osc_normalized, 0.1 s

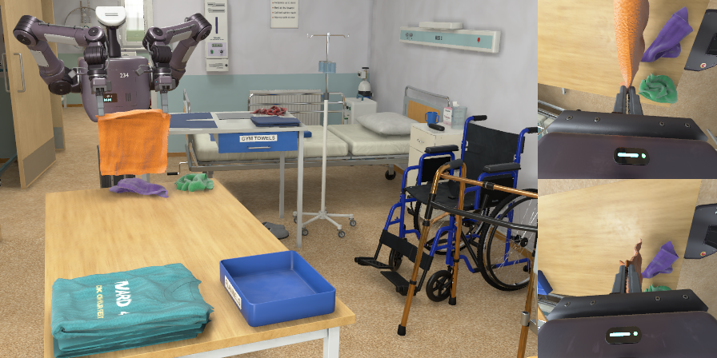R 524 -101 1184, 21 1 -98, -98 -1 -21, 4. L 523 133 1183, 20 -1 -98, -98 0 -20, 3. Base. Camera 2735 -262 1530, -90 33 -27, 34 94 0

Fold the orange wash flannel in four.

[0.000, 0.000, 0.000, 0.000, 0.000, 0.000, 1.00, 0.000, 0.000, 0.000, 0.000, 0.000, 0.000, 1.00, 0.000, 0.000, 0.000]
